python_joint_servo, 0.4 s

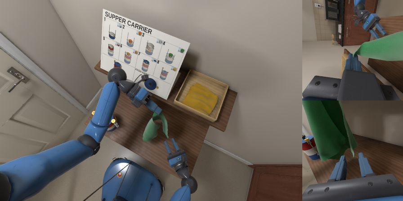R joints 11 -18 98 75 -57 90, 448 -104 185, 64 70 -32, 74 -67 0, 34. L joints -1 20 106 69 -109 -152, 502 15 428, -7 -88 -46, 9 46 -88, 2. Torso joints 841. Base. Camera 293 -51 1037, 36 17 -92, 47 -88 2
right.servo_j([0.196, -0.313, 1.706, 1.303, -1.003, 1.564])
right.gripper.move(0.034)
left.servo_j([-0.010, 0.348, 1.847, 1.204, -1.900, -2.646])
left.gripper.move(0.002)
torso.move(0.841)
base.move(0.000, 0.000, 0.000)

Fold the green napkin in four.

left.gripper.move(0.003)
